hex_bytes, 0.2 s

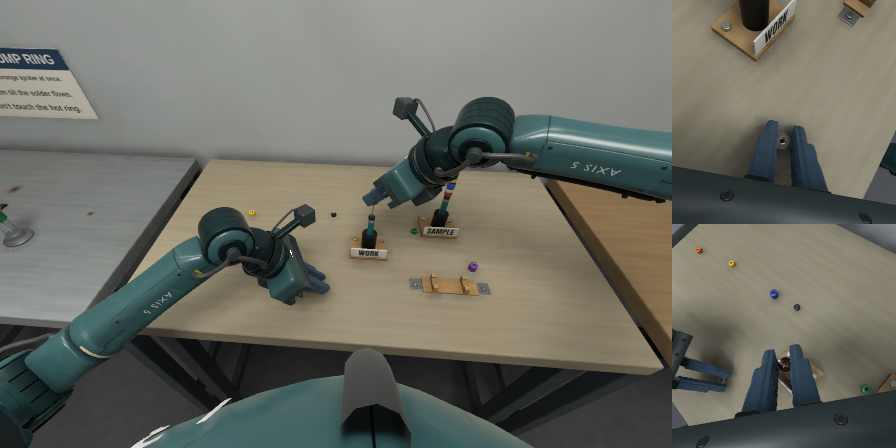R 66 331 397, -48 78 40, 66 2 75, 13. L -29 457 303, 55 81 20, 34 0 -94, 14. Base. Head 5 45. Camera 472, 0 71 70, 100 0 0

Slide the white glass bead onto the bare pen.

76F8098C1800800800EC7804803800800800800EB7800800800800800
